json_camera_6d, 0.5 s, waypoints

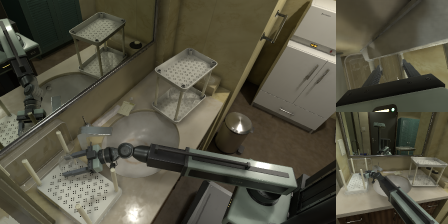R -430 230 911, -97 24 -7, 23 76 -61, 66. Camera 1791, 12 -65 -75
{"arm": {"position": [-0.430, 0.230, 0.911], "rotation": [0.098, 0.606, 0.790, 0.232, 0.758, -0.610], "gripper": 0.066}}

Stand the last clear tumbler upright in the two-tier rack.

{"arm": {"position": [-0.427, 0.210, 0.888], "rotation": [0.097, 0.607, 0.789, 0.232, 0.757, -0.611], "gripper": 0.056}}
